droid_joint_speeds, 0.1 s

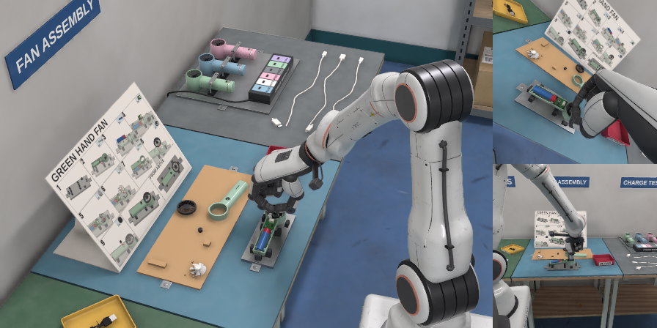R joints 54 11 128 56 35 -114, 431 -321 850, 0 -2 -100, 100 -8 0, 0, tips 22 58 155, 26 74 158, 9 64 89, -14 61 79, -31 59 72. Torso joints 467. Base. Camera 152 858 2018, 22 -73 -64, -96 -26 -2

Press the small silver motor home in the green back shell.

[-0.24, -0.23, 0.30, 0.25, -0.20, 0.04, 1.00, 0.000, 0.000, 0.000, 0.000, 0.000, 0.000, 0.000, 0.000, 0.000, 0.000, 0.000, 0.000, 0.000, 0.000, 0.000, 0.000, -0.001, 0.001, 0.01]
